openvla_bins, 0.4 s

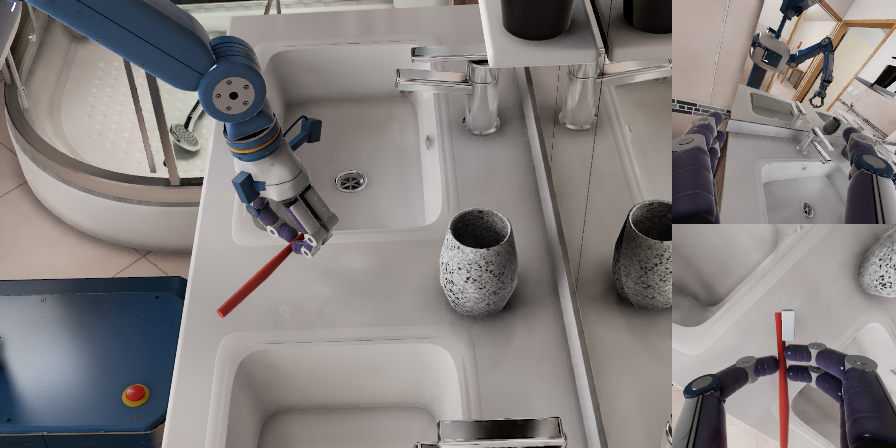R -40 23 1224, 30 73 61, 73 24 -65, 5, tips 0 -13 129, 12 8 130, -12 9 130. L 4 -516 1515, 91 35 -23, -35 31 -88, 126, tips 0 75 145, 12 -74 147, -12 -74 147. Camera 916, -7 -72 -69

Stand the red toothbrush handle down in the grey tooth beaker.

157 110 104 131 184 110 0 128 128 128 128 128 128 128 128 128 128 128 128 128 128 128 255 128 128 128 128 128 128 128 128 128
